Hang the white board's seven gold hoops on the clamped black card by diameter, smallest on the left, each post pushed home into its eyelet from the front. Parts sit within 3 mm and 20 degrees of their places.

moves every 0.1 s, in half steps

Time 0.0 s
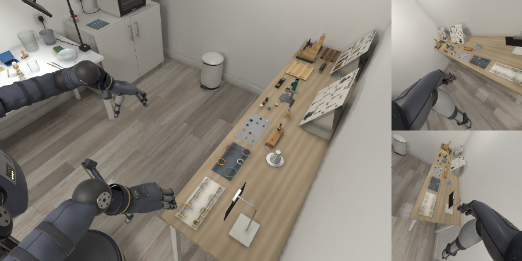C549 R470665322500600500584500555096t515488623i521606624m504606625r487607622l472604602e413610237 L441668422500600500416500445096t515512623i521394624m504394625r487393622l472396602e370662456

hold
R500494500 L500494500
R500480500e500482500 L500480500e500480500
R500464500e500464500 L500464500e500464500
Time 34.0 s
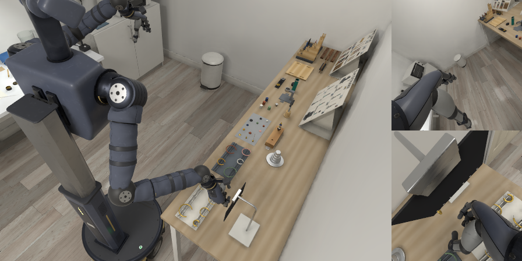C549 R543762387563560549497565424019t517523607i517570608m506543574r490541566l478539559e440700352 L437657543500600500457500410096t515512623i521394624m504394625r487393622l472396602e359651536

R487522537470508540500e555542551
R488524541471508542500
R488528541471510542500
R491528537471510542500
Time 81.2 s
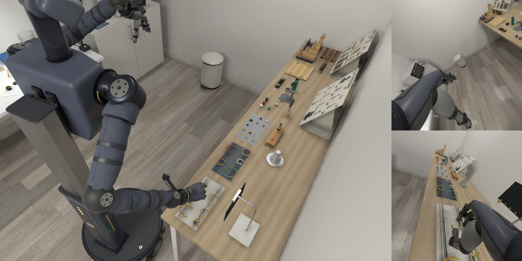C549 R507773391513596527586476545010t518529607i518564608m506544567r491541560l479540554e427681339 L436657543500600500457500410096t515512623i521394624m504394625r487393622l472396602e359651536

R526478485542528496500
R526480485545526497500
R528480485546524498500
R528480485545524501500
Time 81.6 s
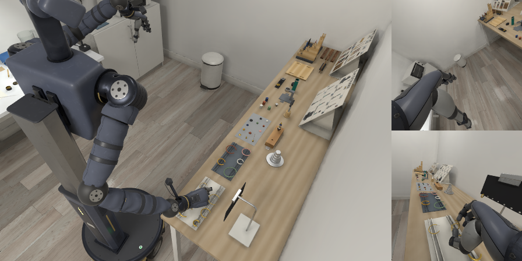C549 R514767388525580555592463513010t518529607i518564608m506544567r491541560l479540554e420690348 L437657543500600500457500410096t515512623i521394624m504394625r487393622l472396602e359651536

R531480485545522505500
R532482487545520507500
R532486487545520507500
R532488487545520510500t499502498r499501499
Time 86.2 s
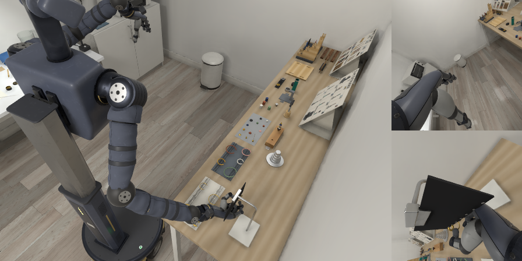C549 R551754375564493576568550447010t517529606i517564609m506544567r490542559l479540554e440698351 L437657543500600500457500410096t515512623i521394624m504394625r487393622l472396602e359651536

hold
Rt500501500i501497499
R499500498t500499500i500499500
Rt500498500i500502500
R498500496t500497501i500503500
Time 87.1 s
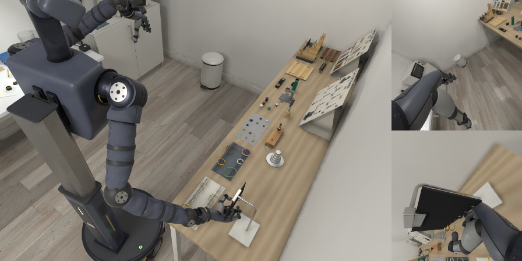C549 R546755371565496576567551445023t516521606i516573608m506544570r490540562l479539556e438697350 L437657543500600500457500410096t515512623i521394624m504394625r487393622l472396602e359651536

R452510469487506519500r500499503l501499503
R453508476478510533500m500500503
R454508482473512537500r500500502
R454510486472512540500r500500502l500500501
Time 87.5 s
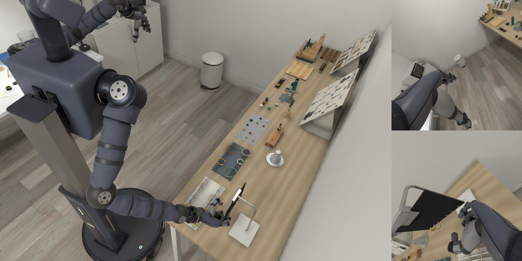C549 R537758366568519570552554434024t516520607i516574608m506544574r490540564l479539558e427690346 L437657543500600500457500410096t515512623i521394624m504394625r487393622l472396602e359651536

R455512488472512540500
R457514489472512540500e476478491
R458516491472512540500l500501501
R458518491474512539500
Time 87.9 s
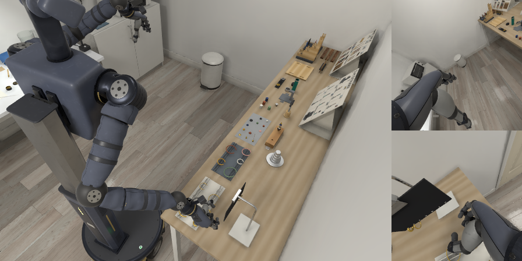C549 R526763363562556554527550418024t516520607i516574608m506544574r490540566l479539559e420686344 L437657543500600500457500410096t515512623i521394624m504394625r487393622l472396602e359651536

R458520495474512539500
R461520496472510540500
R463520497472510540500
R466524498472512540500e540512496
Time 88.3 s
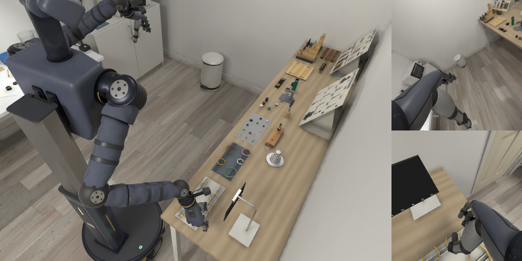C549 R517767361548579538508539408024t516520607i516574608m506544574r490540566l479539560e422686344 L437657543500600500457500410096t515512623i521394624m504394625r487393622l472396602e359651536

R469526499472512540500
R473524499472512540500
R476526500473512541500
R478528501473512541500
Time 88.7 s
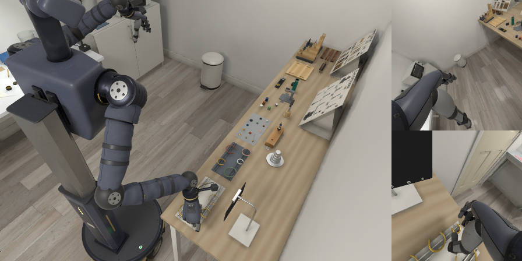C549 R510773360524596517491519402024t516520606i516574608m506544574r490540566l479539560e433692346 L437657543500600500457500410096t515512623i521394624m504394625r487393622l472396602e359651536

R486528502474512539500e573536523
R490528502475512536500e572534526
R494526501482508524500
R498522501492502511500
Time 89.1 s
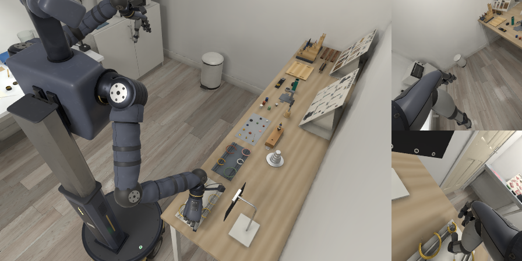C549 R506779359500600498480498402024t516520607i516574608m506544574r490540566l479539560e446698350 L437657543500600500457500410096t515512623i521394624m504394625r487393622l472396602e359651536

R498512501497500504500
hold
R500500500
hold
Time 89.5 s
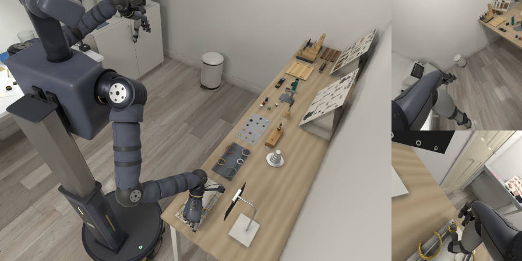C549 R506780359499600498481498402024t516520607i516574608m506544574r490540566l479539560e447699351 L437657543500600500457500410096t515512623i521394624m504394625r487393622l472396602e359651536

hold
hold
R498510501502506499500
R496518502502510499500
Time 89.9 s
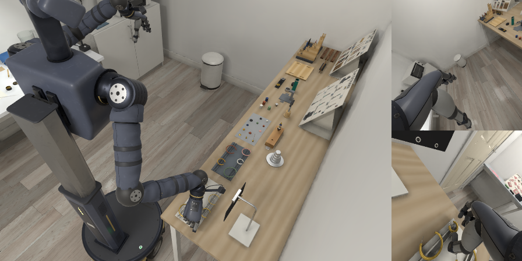C549 R506782360500600499478499403024t516520607i516574608m506544574r490540566l479539560e447700352 L437657543500600500457500410096t515512623i521394624m504394625r487393622l472396602e359651536

R498520501500508500500
R500516500
R500512500
R499508498
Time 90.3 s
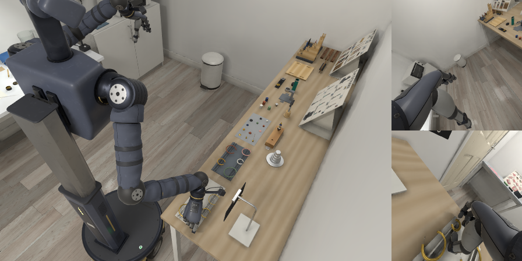C549 R506785360499600498475498403024t516520607i516574608m506544574r490540566l479539560e447702354 L437657543500600500457500410096t515512623i521394624m504394625r487393622l472396602e359651536

R499504498
hold
R500500500
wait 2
Rt501505500i501495500
R500500500
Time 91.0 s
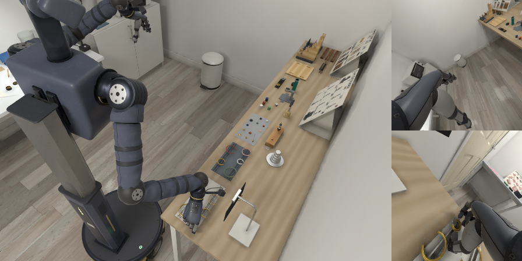C549 R506786359499600498475498403021t516522607i517571608m506544574r490540566l479539560e447702354 L437657543500600500457500410096t515512623i521394624m504394625r487393622l472396602e359651536

Rt501505500i501495500
Ri500495500
Ri500495500
Rt500499500i500499500
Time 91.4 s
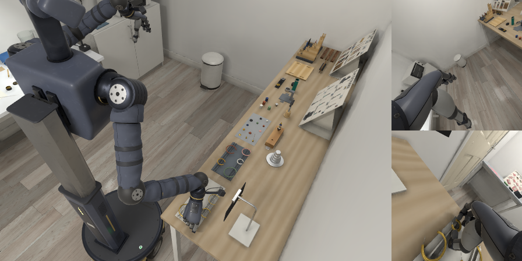C549 R506785359500600498475498403015t517525607i517567608m506544574r490540566l479539560e447702354 L437657543500600500457500410096t515512623i521394624m504394625r487393622l472396602e359651536

Rt500500499i501498499m500500499l500500499
Rt500502499i501497498m500500497r500500497l501500497
hold
Rt500504499i500496499m500500497r500500497
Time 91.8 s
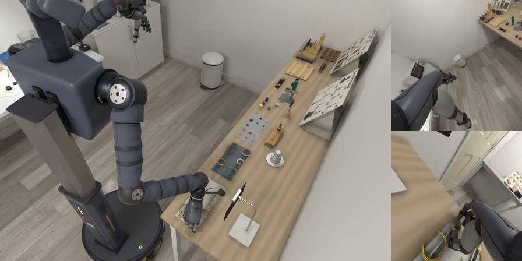C549 R506786359500600498476498403015t517525606i518567608m506544571r490540563l479539557e447702354 L437657543500600500457500410096t515512623i521394624m504394625r487393622l472396602e359651536

Ri500495499m500500497r500500497l500500498
Rm500500497l500500498
Rm500500497r500500497l500500498
R500498500i501495498m500500497r500501497l501501498
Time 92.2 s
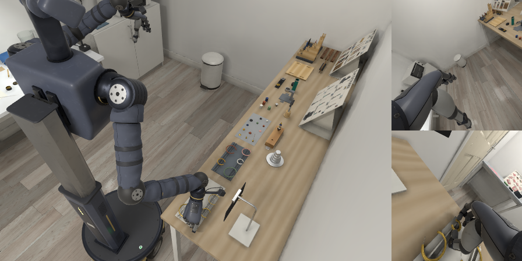C549 R506785360500600498476498403015t517526607i517567608m506544568r490540560l479540555e447702354 L437657543500600500457500410096t515512623i521394624m504394625r487393622l472396602e359651536

R500492500
R500484500m500500497l500501498
R499480498
R499478498m500501499r500501499
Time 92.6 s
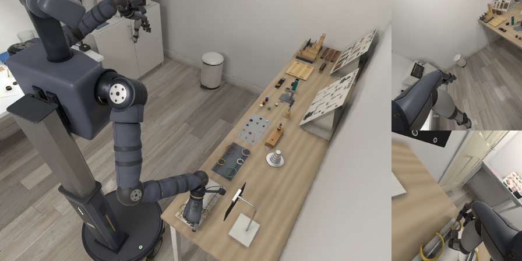C549 R506782359499600498475498403015t517526607i517567608m506544565r490540558l478541553e447701353 L437657543500600500457500410096t515512623i521394624m504394625r487393622l472396602e359651536

R500478500
R501484502
R500492500r500501499
hold
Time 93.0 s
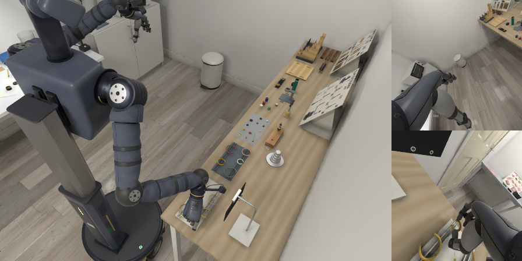C549 R506779359500600498476498403015t517526607i517567608m506545565r490542558l478541553e446700352 L437657543500600500457500410096t515512623i521394624m504394625r487393622l472396602e359651536

hold
hold
R501488502510494484500e473480480
R504474503520488468500
R506468504525486459500
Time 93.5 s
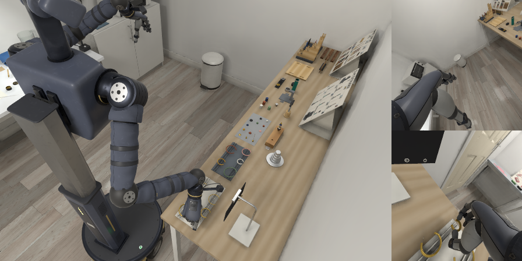C549 R506777360507600503479505402015t517526607i517567608m506545565r490542557l478541552e440696349 L437657543500600500457500410096t515512623i521394624m504394625r487393622l472396602e359651536

R514470507526486457500
R522470509526484457500
R526472512526484457500e441466488
R533474513528484456500e448472493
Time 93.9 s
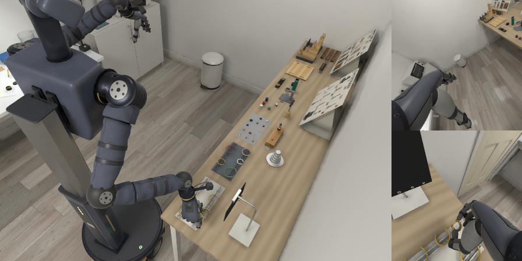C549 R512770363539588527497530405015t517526607i517567608m506545565r490542557l478541552e426689345 L436657543500600500457500410096t515512623i521394624m504394625r487393622l472396602e359651536

R536474516528484456500e454482502
R537474518525484455500e463490506
R541474516525484455500
R543478517528484456500e487502506
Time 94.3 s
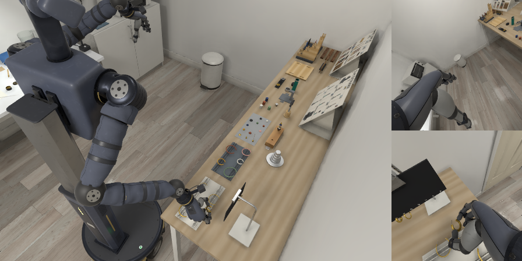C549 R520764367558568546518544412015t517526607i517567608m506545565r490542557l478541552e418686346 L437657543500600500457500410096t515512623i521394624m504394625r487393622l472396602e359651536

R546480518528484456500e496512511
R545482516526484457500e501526522
R544484514526484457500
R544488514526484457500
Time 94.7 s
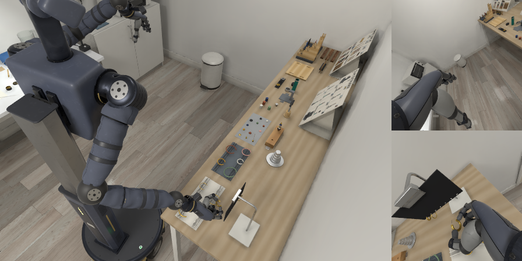C549 R530758371568536564544550425015t517526607i517567608m506545565r490542557l478541552e419691350 L437657543500600500457500410096t515512623i521394624m504394625r487393622l472396602e359651536

R545490510526484457500
R543494506527486459500
R541496503524488462500
R536496501517492474500e552524513
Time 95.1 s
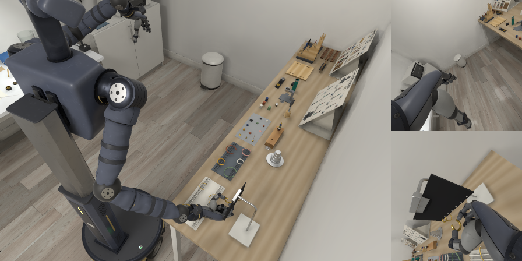C549 R541755373565497576569545443015t517526607i517567608m506545565r490542557l478541552e428702357 L437657543500600500457500410096t515512623i521394624m504394625r487393622l472396602e359651536

R526496499507496488500e539506497
R516498497
R507498497
R503498496
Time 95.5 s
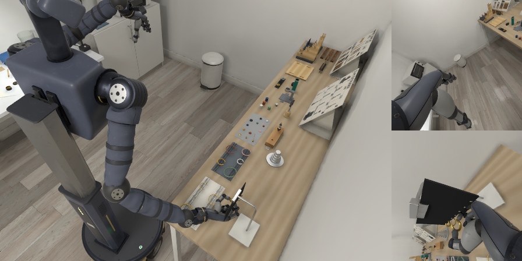C549 R545754373563491577573542446015t517526607i517567608m506545565r490542557l478541552e434702357 L437657543500600500457500410096t515512623i521394624m504394625r487393622l472396602e359651536

hold
hold
hold
hold
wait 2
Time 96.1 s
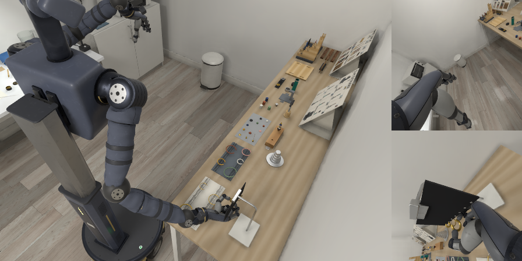C549 R545754373563491577572543446015t517526607i517567608m506545565r490542557l478541552e434702357 L437657543500600500457500410096t515512623i521394624m504394625r487393622l472396602e359651536

R502500499499498498500
R503500496
R503500496
R503500496
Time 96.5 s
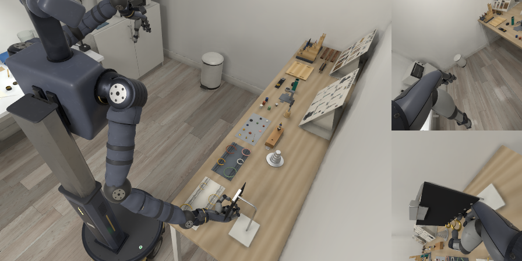C549 R545754372562491578573542446015t517526607i517567608m506545565r490542557l478541552e435702356 L437657543500600500457500410096t515512623i521394624m504394625r487393622l472396602e359651536

R504498498
hold
R502500499
hold
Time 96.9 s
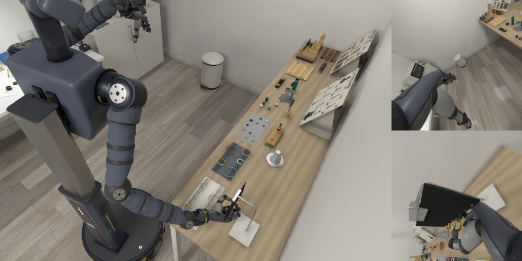C549 R546754372562491578573542446015t517526607i517567608m506545565r490542557l478541552e435702356 L437657543500600500457500410096t515512623i521394624m504394625r487393622l472396602e359651536

hold
R504500498
R506500495
R508500494503500501500
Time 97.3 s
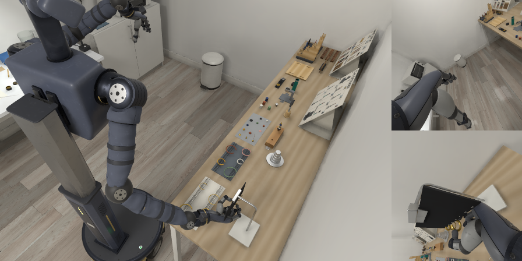C549 R547754371562490578573542446015t517526607i517567608m506545565r490542557l478541552e436702356 L437657543500600500457500410096t515512623i521394624m504394625r487393622l472396602e359651536

R506500495
R505500496500500500500e508494489
Re508492489
R502500499
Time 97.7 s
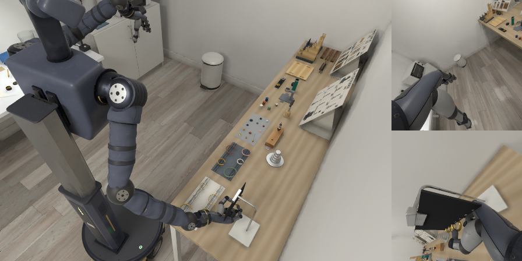C549 R548754370562490578573542447015t517526607i517567608m506545565r490542557l478541552e438701354 L437657543500600500457500410096t515512623i521394624m504394625r487393622l472396602e359651536

R502500499
hold
R500500500
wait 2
Rt500501499i501497499
R499500498t500501500i500499500
Rt500498500i500502500
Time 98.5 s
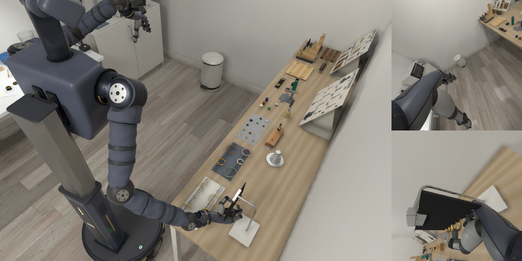C549 R548754370562490578573542447015t517525607i518567608m506545565r490542557l478541552e438701354 L437657543500600500457500410096t515512623i521394624m504394625r487393622l472396602e359651536

R496500497t499497501i499503500
R489504496t499495500i499505500
R481506498499502503500t498491501i499510500m500499503r500500502l500500502
R475508507493506514500t499494499i499508499m500499505l500499504
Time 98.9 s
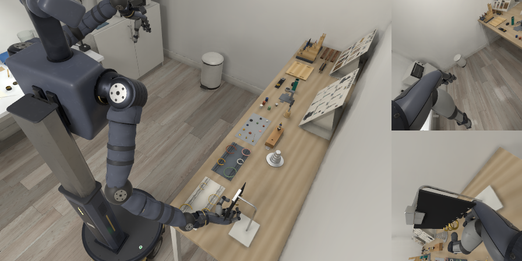C549 R545755370564492577571543445026t516518608i516575608m506544566r490542558l478541553e436701354 L437657543500600500457500410096t515512623i521394624m504394625r487393622l472396602e359651536

R468508517488512526500t499496500m500499507r500499506l500499503
R465510525486516535500t501499499m500500506r500499504
R467510529482518542500r499500504l500500502
R469510532480518542500m500500502r500500502
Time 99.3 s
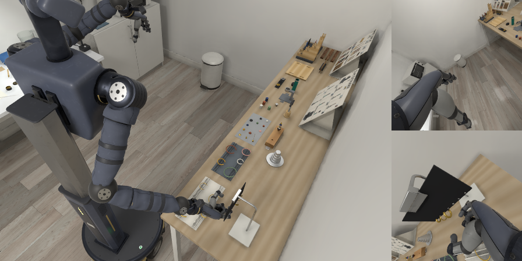C549 R538758375571520568550553432030t517516607i516578607m506544573r490541563l478540557e424697354 L436657543500600500457500410096t515512623i521394624m504394625r487393622l472396602e359651536

R469512537480520542500t499500500m500500501r500500502e470500512
R469514541482520542500t499500500l501500502e490500502
R470514540482520542500r500499501e513500494
R471516542480520542500r500499501e527510501
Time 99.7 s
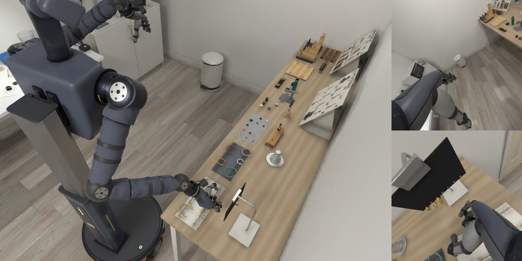C549 R531762383569550552522554419029t516516607i516578607m506544574r490541565l479540559e421697355 L437657543500600500457500410096t515512623i521394624m504394625r487393622l472396602e359651536

R471518547480520542500l500499501e541520507
R472520549481518544500r500500501e551530518
R473522546481518544500e555540532
R476522547481520544500e560546547
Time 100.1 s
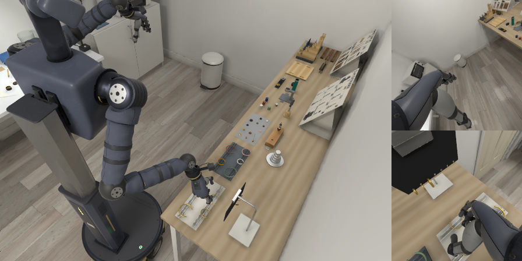C549 R524767392555577534493544411029t516516607i516578607m506544574r490540566l478539560e430703359 L437657543500600500457500410096t515512623i521394624m504394625r487393622l472396602e359651536

R477522546481520544500e564548556
R478524543481520544500e567544563
R482526542480520542500
R487526537481520544500
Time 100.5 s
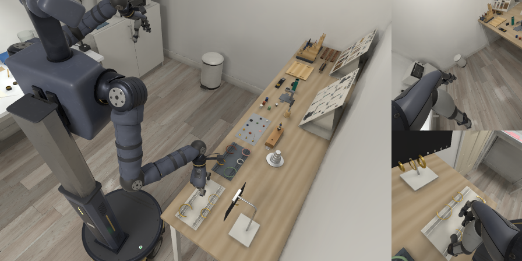C549 R518773401531594515468525409029t516516607i516578607m506544574r490540566l478539560e443713372 L437657543500600500457500410096t515512623i521394624m504394625r487393622l472396602e359651536

R489524532483518543500
R492520526484516536500
R497518517487512528500
R503516512489512523500e512520596
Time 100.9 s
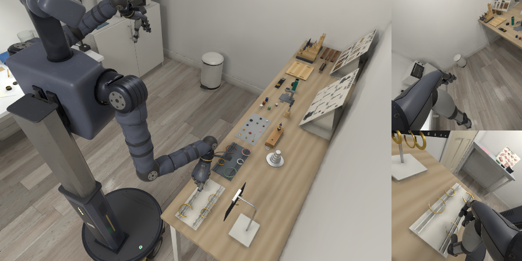C549 R516777405509600503455507411029t516516607i516578607m506544574r490540566l478539560e456717386 L437657543500600500457500410096t515512623i521394624m504394625r487393622l472396602e359651536

R496518511491508519500e488522605
R488522512495504513500e496510557
R494516505e504500514
Re503498501
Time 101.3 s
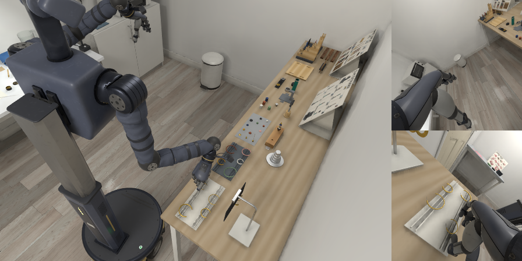C549 R515781407499600499451499413029t516516607i516578607m506544574r490540566l479539560e455720399 L437657544500600500457500410096t515512623i521394624m504394625r487393622l472396602e359651536

R501502497500500500500
R501500497
hold
hold
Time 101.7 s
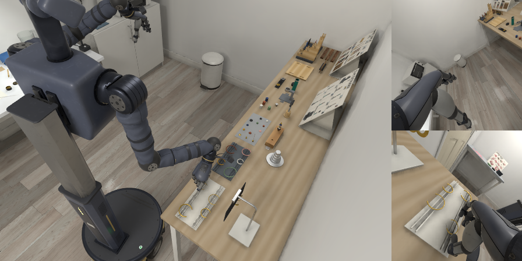C549 R515781407499600499451499413029t516516607i516578607m506544574r490540566l479539560e455719399 L437657543500600500457500410096t515512623i521394624m504394625r487393622l472396602e359651536

hold
hold
R499510498
R499520498
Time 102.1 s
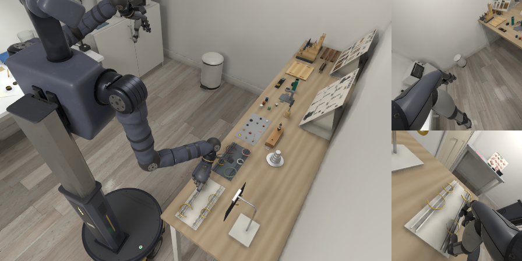C549 R515782406499600499451499413029t516516607i516578607m506544574r490540566l479539560e455719400 L437657543500600500457500410096t515512623i521394624m504394625r487393622l472396602e359651536

R500520500
R500516500
R500512500
R500508500
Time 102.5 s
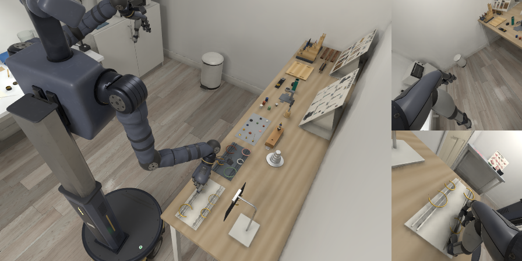C549 R515785406499600499451499413029t516516607i516578607m506544574r490540566l479539560e456719400 L437657543500600500457500410096t515512623i521394624m504394625r487393622l472396602e359651536

R500504500
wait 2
Rt501505500i501495500
hold
Ri501495500
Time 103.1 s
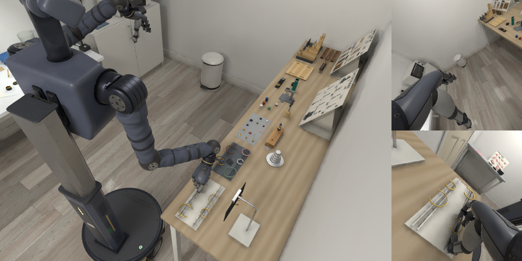C549 R515786407499600499451499413024t516520607i517574608m506544574r490540566l479539560e456719401 L437657543500600500457500410096t515512623i521394624m504394625r487393622l472396602e359651536

Rt500503500i500495500
Rt500502500i500495500
Ri500495500
Rt500499499i500499499
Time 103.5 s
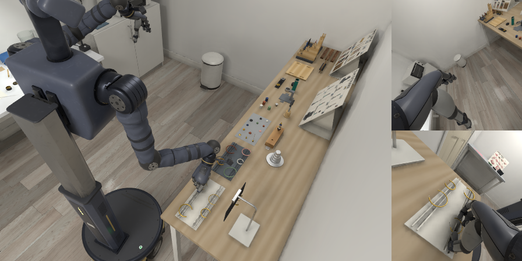C549 R515786406499600499451499413021t516521607i517570608m506544574r490540566l479539560e456719400 L437657543500600500457500410096t515512623i521394624m504394625r487393622l472396602e359651536

Rt500502499i500497499m500500498r500500497l501501498
Rm500500497
R502498499t501504499i501496499m500500497r500500497l501500497
R500492500m500500497r500500497l500500497
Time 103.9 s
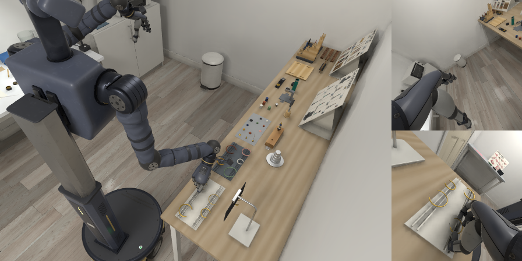C549 R515786407499600499451499413021t516521607i517570608m506544572r490540564l479540558e456719400 L437657543500600500457500410096t515512623i521394624m504394625r487393622l472396602e359651536

R500484500t500503499m500500497r500500497
R500480500m500500497r500500497l500500498
R500480500i500495498m500500497r500500497l500501498
R499478498
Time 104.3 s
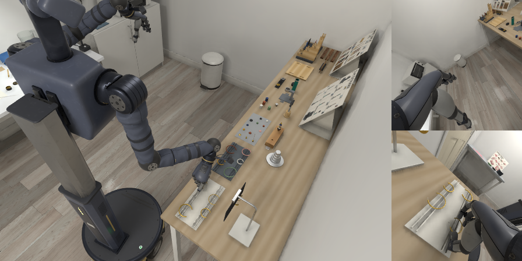C549 R515782406499600499451499413020t517522607i517570608m506544568r490540560l479540555e455719400 L437657543500600500457500410096t515512623i521394624m504394625r487393622l472396602e359651536

R499482498m500500497r500501498l500501498
hold
hold
Rm500501499r499501499l500501499
